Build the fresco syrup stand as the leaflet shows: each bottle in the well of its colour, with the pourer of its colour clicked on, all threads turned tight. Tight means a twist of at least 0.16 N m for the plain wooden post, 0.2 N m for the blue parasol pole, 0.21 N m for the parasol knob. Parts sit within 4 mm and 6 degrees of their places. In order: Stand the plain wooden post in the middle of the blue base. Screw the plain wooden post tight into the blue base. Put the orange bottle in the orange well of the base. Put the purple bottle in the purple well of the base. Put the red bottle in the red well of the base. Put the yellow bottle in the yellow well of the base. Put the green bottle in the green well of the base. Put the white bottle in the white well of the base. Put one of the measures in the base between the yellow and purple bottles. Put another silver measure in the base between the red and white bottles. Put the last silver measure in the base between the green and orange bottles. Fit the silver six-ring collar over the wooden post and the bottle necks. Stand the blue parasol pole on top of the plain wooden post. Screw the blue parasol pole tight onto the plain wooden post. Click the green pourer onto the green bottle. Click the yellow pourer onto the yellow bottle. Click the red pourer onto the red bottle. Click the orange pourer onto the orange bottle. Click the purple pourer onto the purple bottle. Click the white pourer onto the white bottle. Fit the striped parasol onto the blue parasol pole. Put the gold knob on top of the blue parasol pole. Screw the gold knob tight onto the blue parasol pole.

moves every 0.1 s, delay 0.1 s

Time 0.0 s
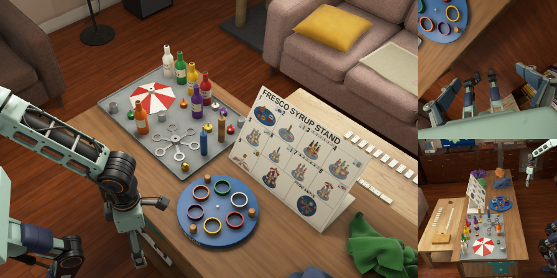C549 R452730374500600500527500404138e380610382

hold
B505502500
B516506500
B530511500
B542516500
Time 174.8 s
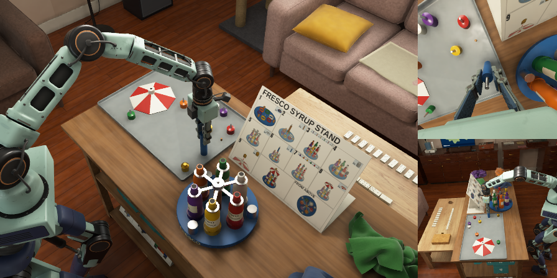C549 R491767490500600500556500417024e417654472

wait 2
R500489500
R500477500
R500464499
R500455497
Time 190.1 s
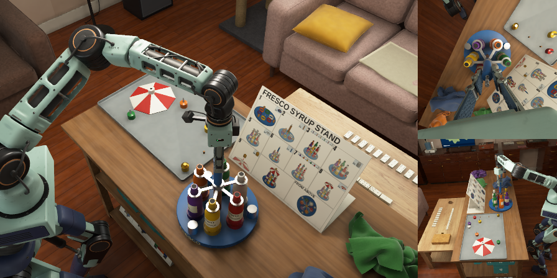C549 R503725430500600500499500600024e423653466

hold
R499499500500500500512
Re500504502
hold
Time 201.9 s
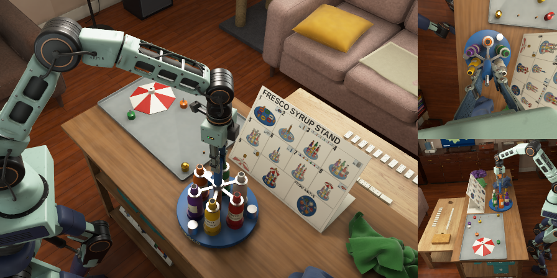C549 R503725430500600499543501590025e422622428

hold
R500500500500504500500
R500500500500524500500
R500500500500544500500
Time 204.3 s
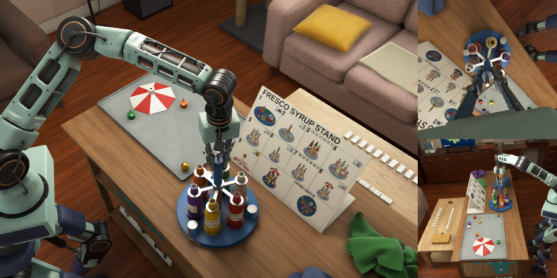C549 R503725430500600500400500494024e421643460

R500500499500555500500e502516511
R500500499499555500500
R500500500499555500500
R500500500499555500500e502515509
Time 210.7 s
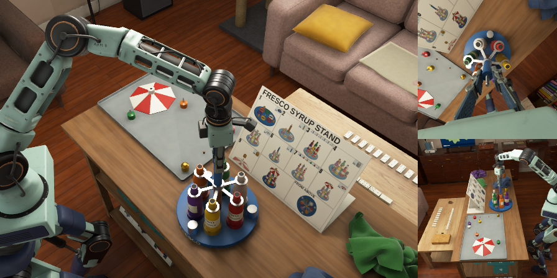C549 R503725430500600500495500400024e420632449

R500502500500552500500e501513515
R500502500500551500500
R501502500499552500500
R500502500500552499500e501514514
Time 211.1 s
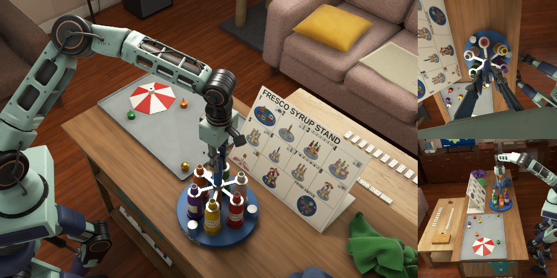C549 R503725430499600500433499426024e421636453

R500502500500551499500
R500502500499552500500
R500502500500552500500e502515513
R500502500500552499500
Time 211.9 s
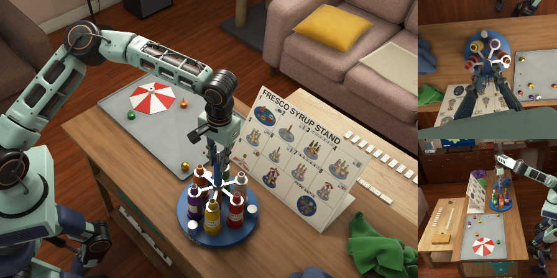C549 R503725430499600500424500566024e422648463

R500502500500552499500
R500502500500554500500
R500502500500544500500e503513506
R500502500500527500500
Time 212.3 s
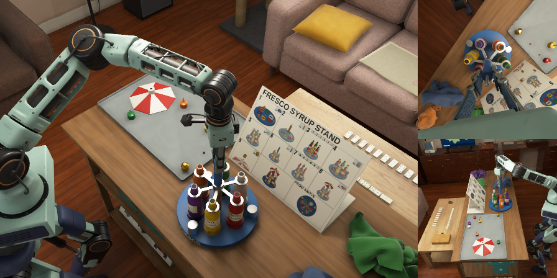C549 R503725430500600499490501599025e423653466

R500502500500513500500
hold
hold
hold
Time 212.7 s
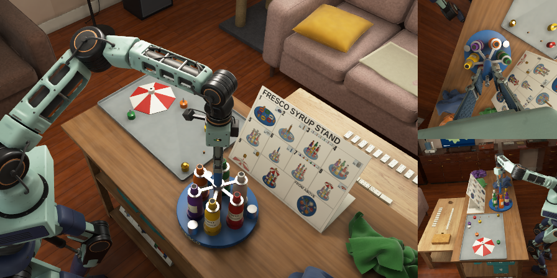C549 R503725430500600499506501600024e424655467

hold
hold
R500502500500501500512
hold
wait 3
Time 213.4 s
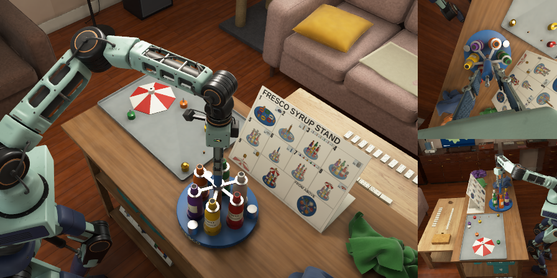C549 R503726430500600499507501600036e424655467

hold
R500499500
R500498500500497500500
R500498500500481500500
R500500500500464500500e498492497
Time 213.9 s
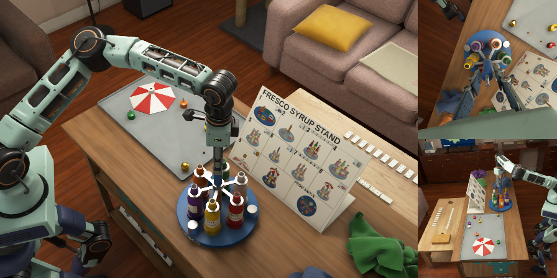C549 R503725430500600499502501600036e423655467

R500500500500455500500
R500500500500454500500
R500499500500455500500e498490494
R500500500500454500500
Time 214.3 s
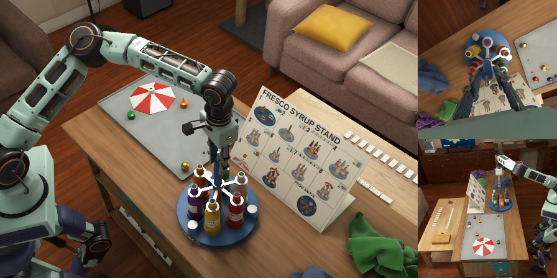C549 R503725430500600500432500574036e422649464

R500500500499455500500
R500499499499455500500
R500500500500454501500e499489492
R500500500500454501500
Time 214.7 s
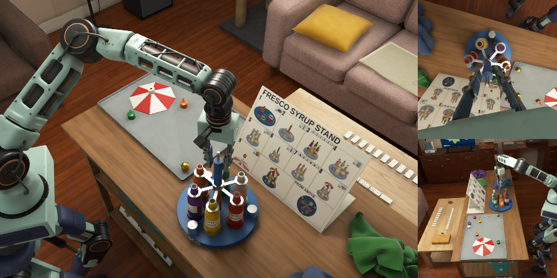C549 R503725430500600499402500522036e421645461

R501500501500454500500e499489492
R500499500500457500500
R500500499500474500500
R500500500
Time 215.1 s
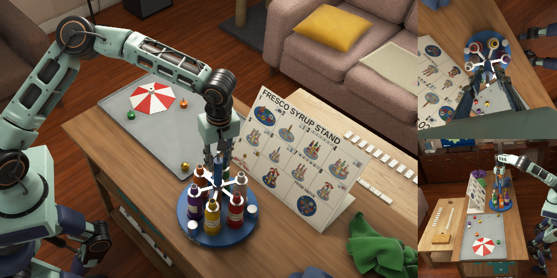C549 R503725430500600499409500459036e421640458

R500500501500499500500
R500500501500500500463
hold
hold
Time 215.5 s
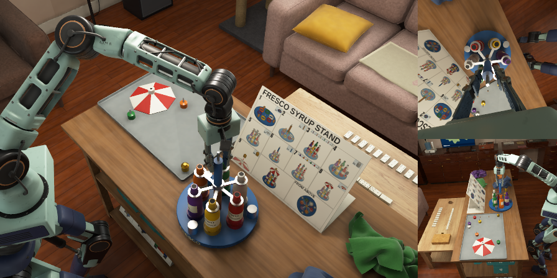C549 R503725430500600499410500456033e421639457

hold
hold
hold
hold
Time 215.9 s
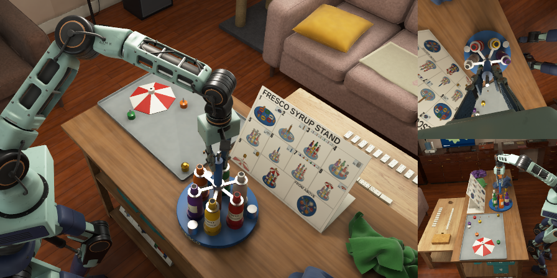C549 R503725430500600499410500456024e421640457

R500501500
R500503500500504500500
R500503500500522500500
R500503500500543500500e502514511
R500503500500553500500
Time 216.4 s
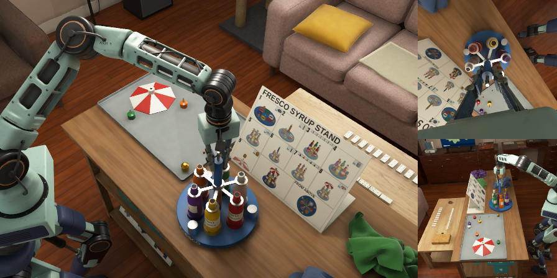C549 R503725430500600499403500477025e421640458

R500503500500555500500
R500502500500556500500e503517511
R500502499500557500500
R500502501500556499500
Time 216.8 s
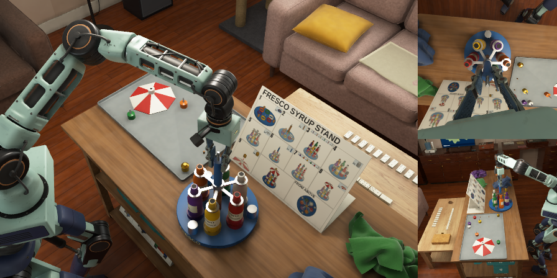C549 R503725430499600499416500554025e422647462

R500502500500556499500e501516510
R500502500500555500500
R499502500500552500500
R500502500500537500500e502511505
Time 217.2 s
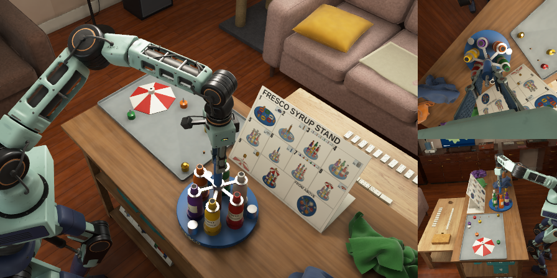C549 R503725430500600499481501598025e423653466

R499502500500519500500
R499502500500509500500
hold
hold
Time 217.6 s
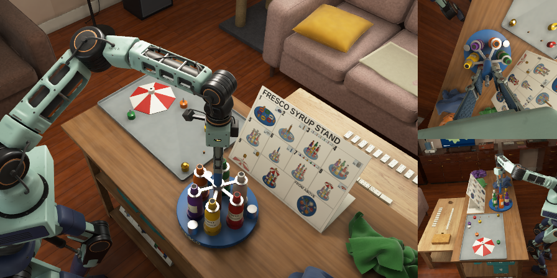C549 R503725430501600499506501600024e423655467

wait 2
R499502500500501501512
hold
R500501500
R500500500500501500500
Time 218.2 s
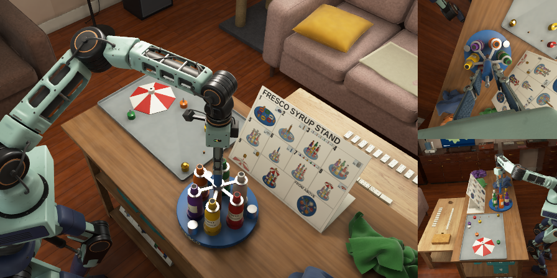C549 R503726430500600499506501600036e423656467

hold
hold
R500489500
R500476500
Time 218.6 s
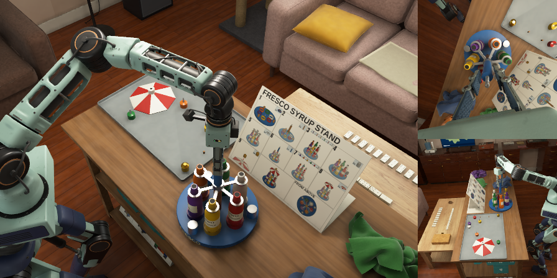C549 R503726430500600499507501600036e424656467

R500464500
R498456500e496484492
R489458503500497500500e489483498
R479467508500493500500e480482504
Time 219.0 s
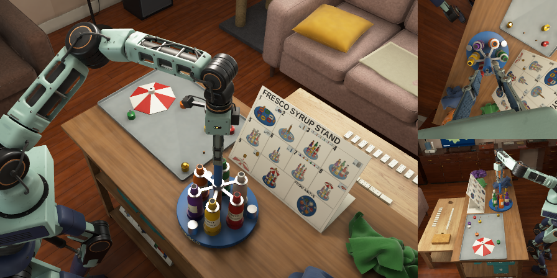C549 R503711430500600499507501600036e422650464

R473487519500488500500e472487513
R472505529500482501500e467494519
R473515535500479501500e466498520
R473518535500479500500e466499519
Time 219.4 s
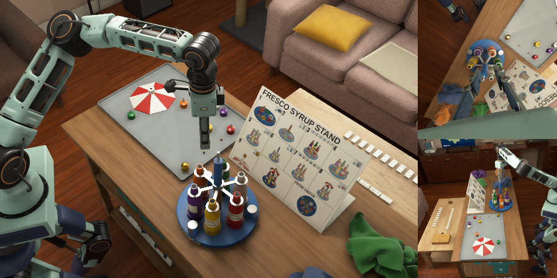C549 R492704438500600499489501599036e410644469

R474518534500479500500e467500517
R474518534500479501500
R475519534500480501500
R475519534500480500489
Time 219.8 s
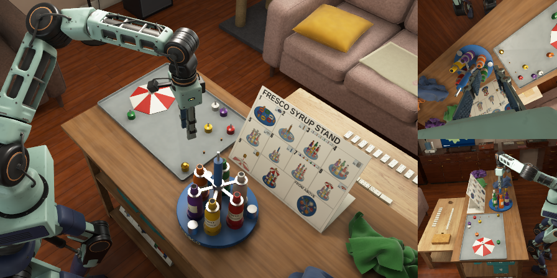C549 R480712453500600499458501591036e395644477

R475520534500479500500
R475520534500479500500e472503508
R476519534500480501500e474504507
R475519534500479501500e475504506
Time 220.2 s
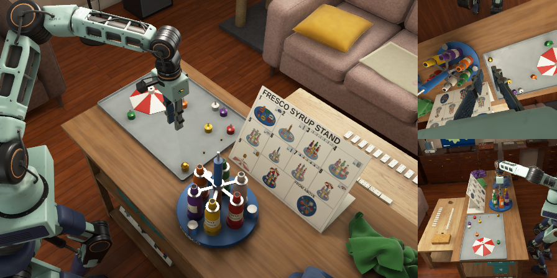C549 R468722469501600499429501570025e379645481

R475520534500479500500
R474521535500479500500
R475519534501480500500
R476519533501480500500
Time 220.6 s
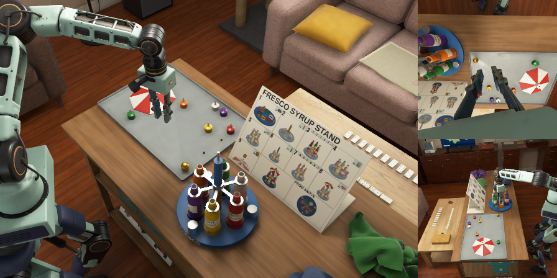C549 R458730483501600499412501547025e371646483

R476519533500480500500e482507503
R475520535500479501500e482509504
R475520535500479501500e484507503
R475520534501479500500e485506502
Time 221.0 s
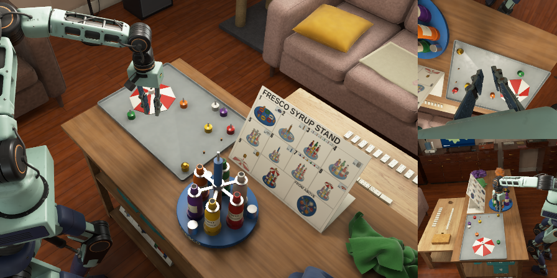C549 R447739498500600499402501517025e362648484

R474520534501479500500e485508502
R475520534500479500500
R475521534500480500500
R475522534501480500500
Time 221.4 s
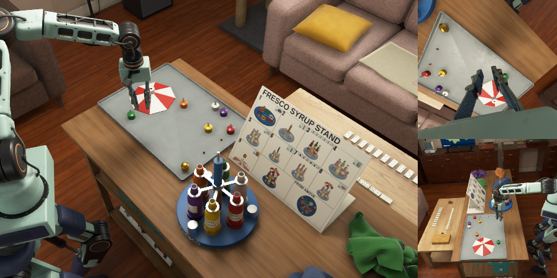C549 R435748513500600499401500485025e356652485

R475523534501480501500e492513505
R476524534501480500500e493516506
R478524530500482500500e495515505
R481522525501484500500e497514505
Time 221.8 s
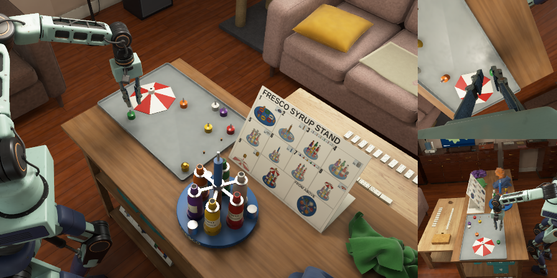C549 R424758528500600499411500455025e352658487

R487520518501488500500
R492516511501493500500
R497508505
R499503501
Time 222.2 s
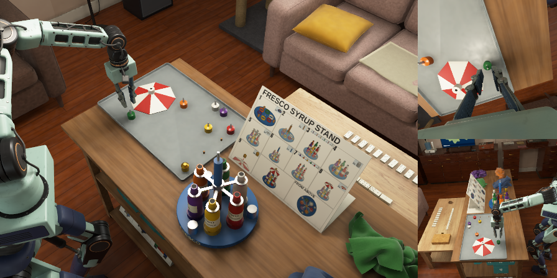C549 R418767536501600499420500440025e351664489

hold
hold
hold
R501511499
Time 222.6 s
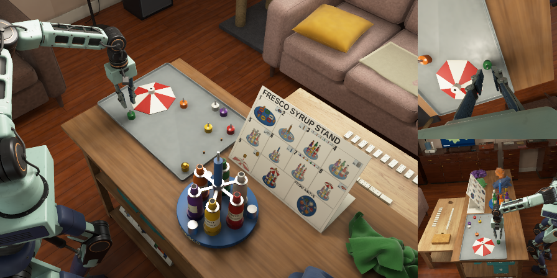C549 R418768536500600500420500440025e351664489

R501521499
R500524500
R500519500
R500515499e501510503
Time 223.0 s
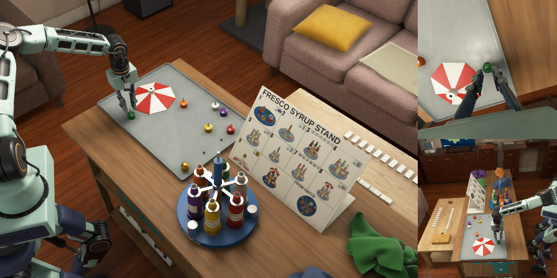C549 R418776536500600500420500439025e352667490

R501511500500500500500e499509502
hold
R500501500
hold
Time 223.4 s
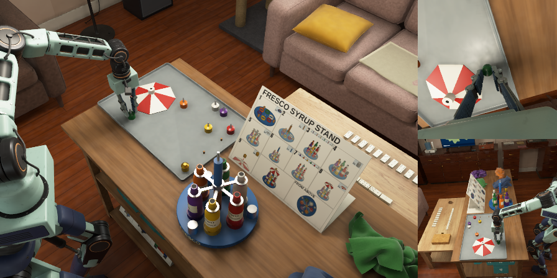C549 R418780536500600500420500440025e353671491

R500500500500500500474
hold
hold
hold
hold
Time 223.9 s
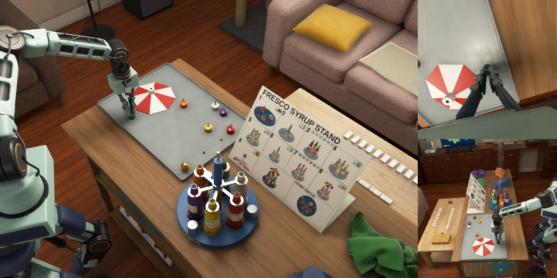C549 R418780536500600500420500440008e353671491

hold
hold
hold
R503490497500499500500
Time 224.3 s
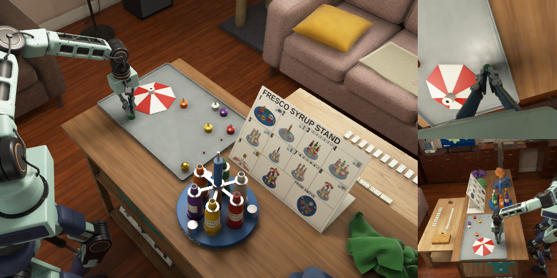C549 R418780536500600500420500440007e353671491

R508480492500497500500
R518475482500493500500
R528475473500489500500
R533476467500487501500e518479495
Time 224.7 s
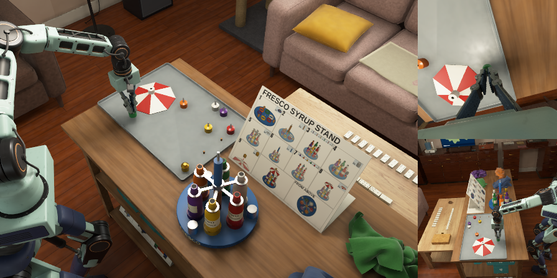C549 R422773532501600500424501435007e354665490

R535477465499486500500e519482495
R536479464499486500500e521482494
R536479464499486500500e524482494
R535480465499486500500e525483493
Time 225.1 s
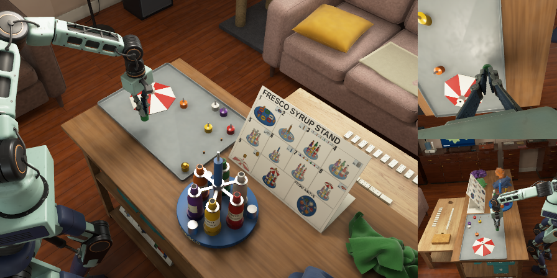C549 R437762517500600500439500421007e363656487

R535481465499486500500e525484492
R536481464500487500500e526486491
R536481465500487499500
R536481464499486499500
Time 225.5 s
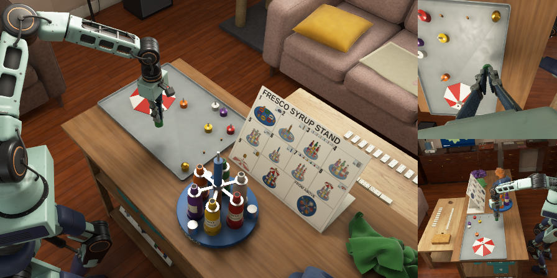C549 R453754502500600500457500410007e374648484

R536482464499486500500
R536481464500486500500e530490487
R535481465500486500500e528492487
R536481464499486499500e529493486
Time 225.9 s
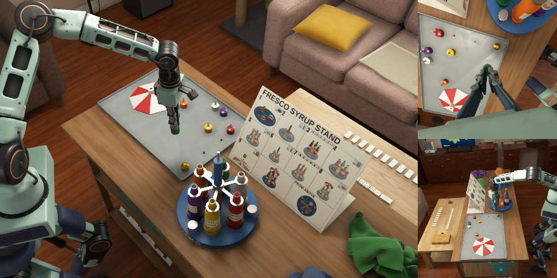C549 R469746486500600500477500403007e388643478

R536482465500486499500e530493484
R535483465500486500500e531495482
R536483464499486500500e532497481
R537483463500486499500e532498480
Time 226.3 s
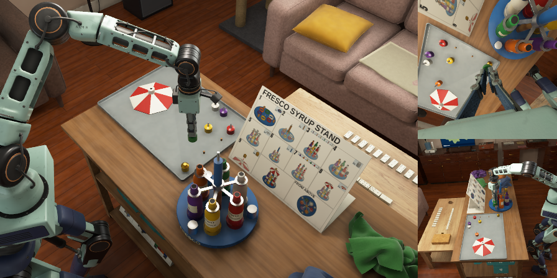C549 R487737468500600500501500400007e405640469

R536485464500486499500e531500480
R533488467500487499500e530503481
R529493471500488499500
R522499478500491499500
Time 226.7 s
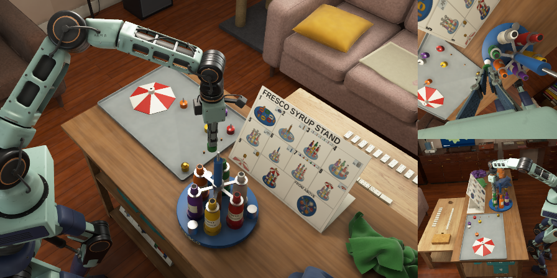C549 R500731455500600500519500402007e415640462

R514504486500495500500
R506505495
R502502499499499499500
hold
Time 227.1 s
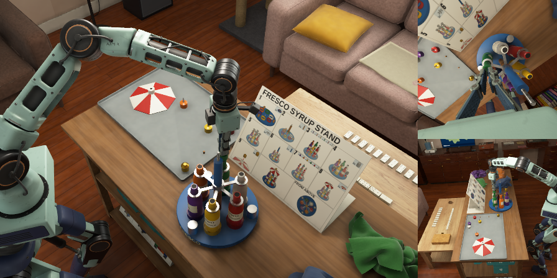C549 R507732448500600500528500404007e422642458

R500499500500500500500
hold
hold
hold
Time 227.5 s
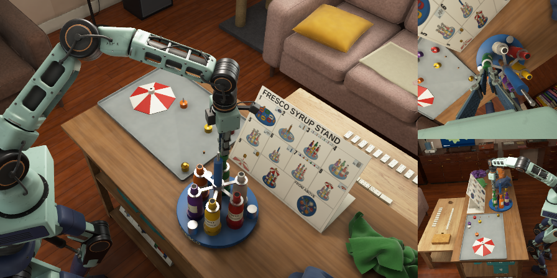C549 R507732448501600500529500404007e422642458

R499503500
R499506500
R500509500
R500510500
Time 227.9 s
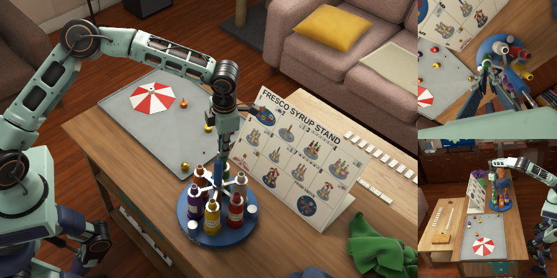C549 R507733448501600500529500404007e422642458

R500509500
R500507500
R500508500
R500509500
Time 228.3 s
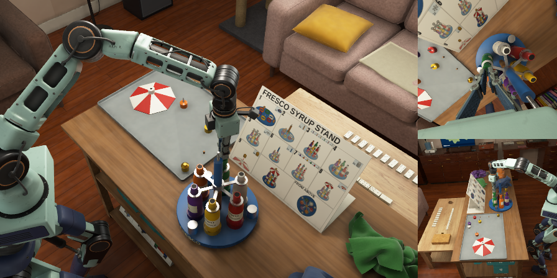C549 R507737448500600500529500404007e423644459

R500508500
R500505500
hold
R500502500
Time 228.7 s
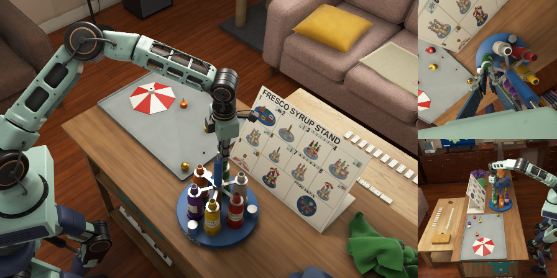C549 R507740448501600500529500404007e423645459

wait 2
R500506500
R500510500
R500513500
R500516500500500501500e503509504
R500518500
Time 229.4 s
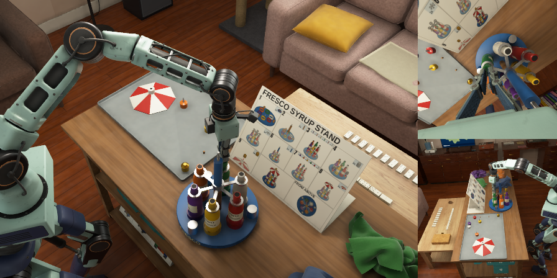C549 R507740448501600500529500404007e424645459

R500520500
hold
R499519500
R499514500
R499508500
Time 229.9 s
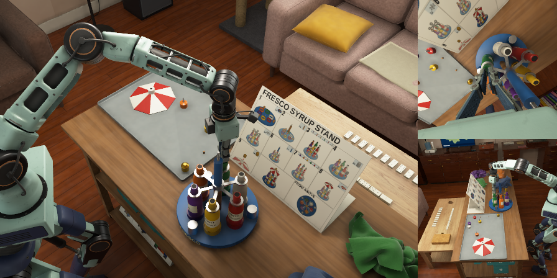C549 R507740448501600500529500404007e424645459

R499502500
R500497500
R500496500
hold
